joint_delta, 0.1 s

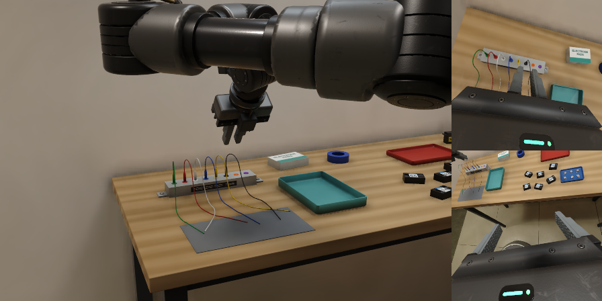R joints 115 36 -99 144 -42 -20 -41, 413 -40 236, 34 68 -65, 86 -51 -7, 110. L joints 65 95 -62 121 -79 -34 -20, 396 657 131, 43 46 -78, 73 -68 0, 16. Torso joints 658. Camera -477 211 391, 85 45 -28, 46 -89 -2

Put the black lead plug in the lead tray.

R500499500499500500500500 L493496491477527495475500
